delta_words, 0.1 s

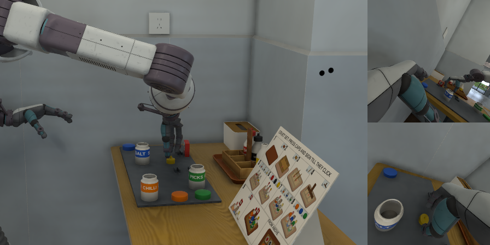R -34 614 1950, 0 100 -1, 31 1 95, 50, tips 21 23 153, 33 93 155, 9 93 154. L -477 535 1982, 85 38 -37, -49 29 -82, 119, tips 21 14 152, 30 -130 154, 6 -130 154. Base. Camera 672, 1 25 97, 100 -2 0

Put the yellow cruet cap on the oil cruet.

R down 19 tipaway 0 close 11t500506500i500494500m500495500 L right 0i500500500m500500500 B500500500
